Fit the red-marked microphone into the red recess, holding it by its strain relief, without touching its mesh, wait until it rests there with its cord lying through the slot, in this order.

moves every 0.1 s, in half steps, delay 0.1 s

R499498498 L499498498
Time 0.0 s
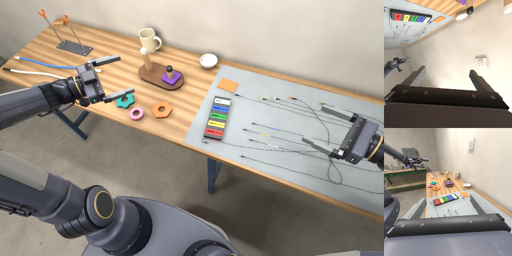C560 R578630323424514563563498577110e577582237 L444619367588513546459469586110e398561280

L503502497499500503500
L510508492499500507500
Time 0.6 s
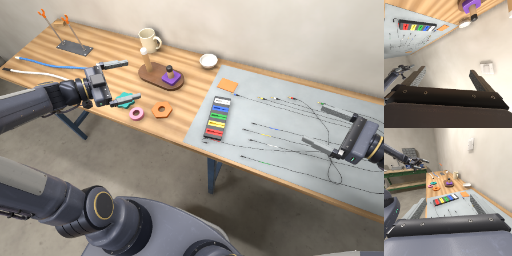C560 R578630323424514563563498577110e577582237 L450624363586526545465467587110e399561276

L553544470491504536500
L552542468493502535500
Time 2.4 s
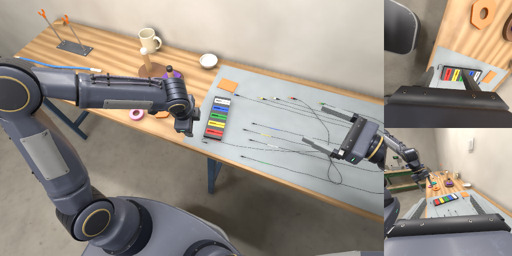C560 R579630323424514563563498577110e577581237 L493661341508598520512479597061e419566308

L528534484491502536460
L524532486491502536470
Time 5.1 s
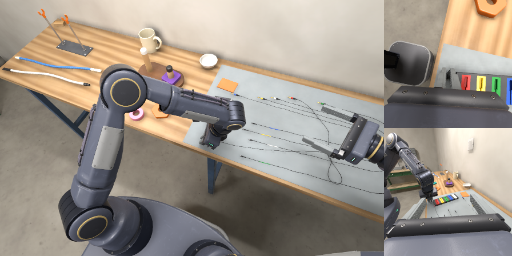C560 R579630323424514563563498577110e576582237 L500684337459591512528500596009e459587323

L497500499
L497500499500500500497
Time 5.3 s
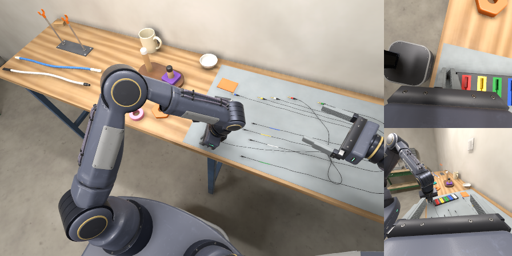C560 R579630323424514563563498577110e576582237 L500684337459591512528500596009e460587323

hold
hold
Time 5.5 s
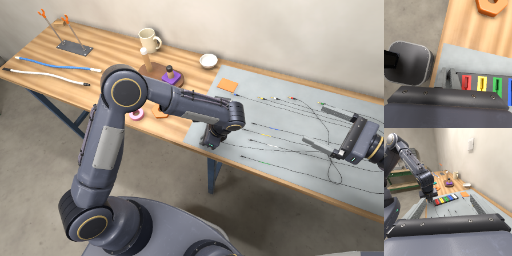C560 R579630323424514563563498577110e576582237 L500684337459591511528500596009e460587323

hold
L497498499502500499497
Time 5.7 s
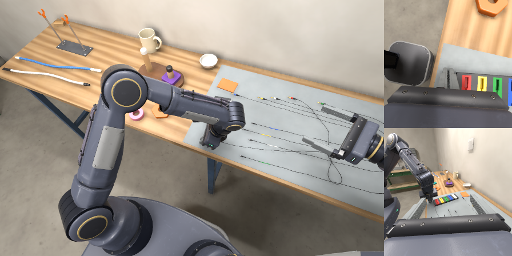C560 R579630323424514563563498577110e576582237 L500684337459591511528500596003e460587323

hold
hold
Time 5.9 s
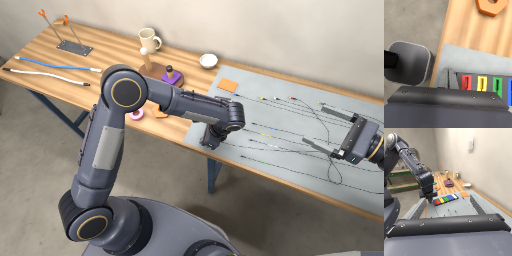C560 R579630323424514563563498577110e576582237 L500684337459591512528500596001e460587323

hold
L498490501500504500500
L498482501499512498507
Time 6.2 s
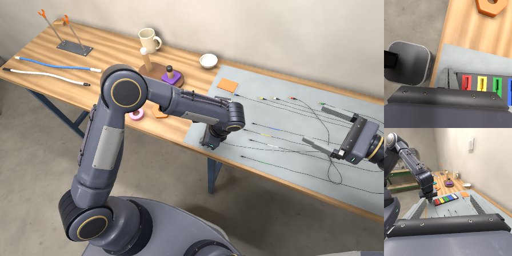C560 R579630323424514563563498577110e576582237 L500684337459591512528500596001e460587323

L499478503497530493500
L498478505494546490500e458478504
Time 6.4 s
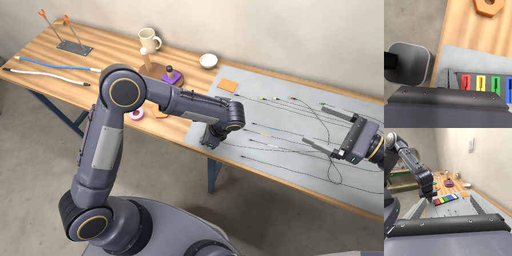C560 R579630323424514563563498577110e576582237 L500683337460591513531500595001e459586322

L498480505490556485500e443478508
L498484505485558480500e435482511
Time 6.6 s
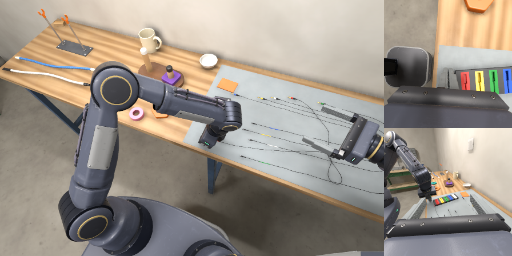C560 R579630323424514563563498577110e577581237 L500681338466592518546500589001e455583322

L498488505483558479500e432486512
L499488507482558481500e435494515
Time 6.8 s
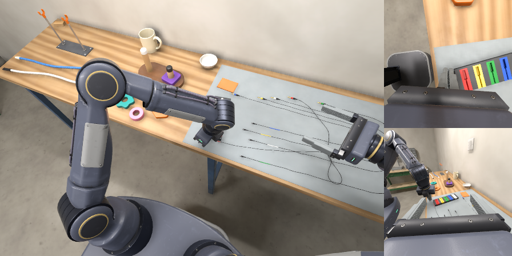C560 R579630323424514563563498577110e577582237 L500679339476595519564501577002e448581323

L500490506481560484500e441504519
L500492504482558488500e451510522
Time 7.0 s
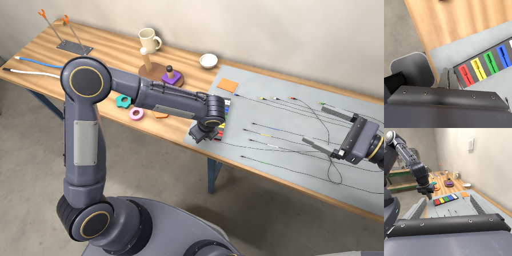C560 R579630323424514563563498577110e577581237 L500678339486598517579500562002e441580325

L500492504484562492500e458514524
L500492504485562495500e468518522
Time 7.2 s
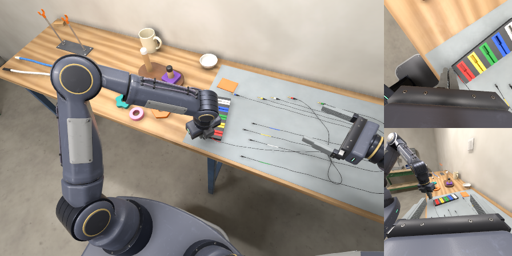C560 R579630323424514563563498577110e577581237 L501677340494599512590500544002e436581327

L501494504490562497500e478520520
L501494502494562500500
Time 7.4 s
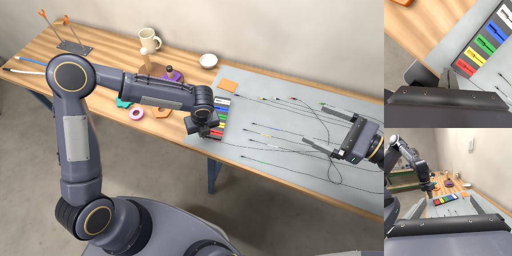C560 R579630323424514563563498577110e577581237 L501676341498600508597500522002e432583329

L501494502498564501500
L499494503500564500500
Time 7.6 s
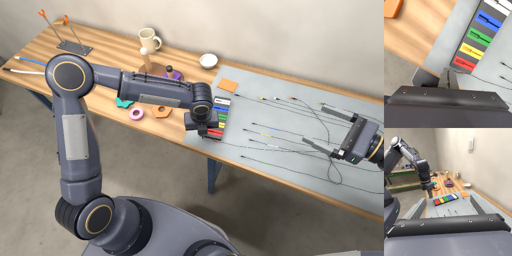C560 R579630323424514563563498577110e577581237 L501676341500600506600500501002e430585331

L498494501500564500500
L498494501500564500500e486518514
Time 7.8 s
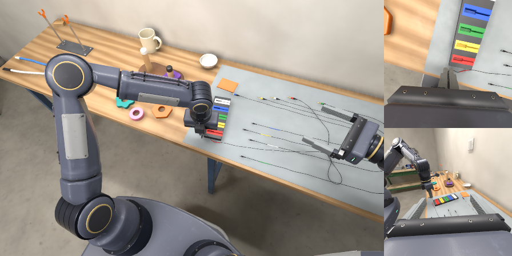C560 R579630323424514563563498577110e577581237 L501675341501600505597500477002e429585332

L500496500500562500500
L498496501500562500500
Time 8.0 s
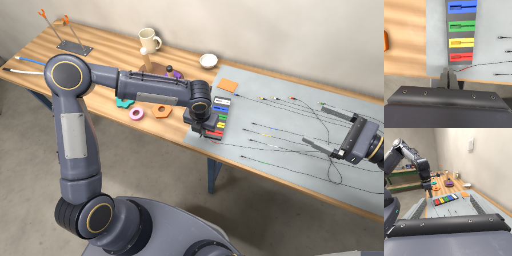C560 R579630323424514563563498577110e577581237 L501675341502600505589500455002e427587333

R497498499 L498496501500564500500
L497496499500564500500e487518516
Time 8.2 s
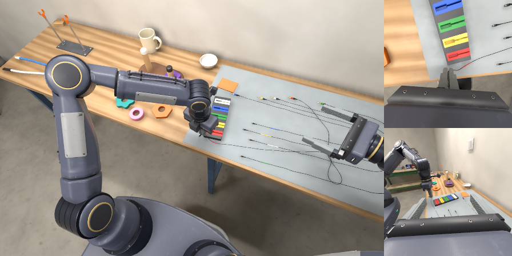C560 R579630323424514563563498577110e577582237 L501674341503600504577500436002e426589334

L495498498500564500500
L495498498500564500500
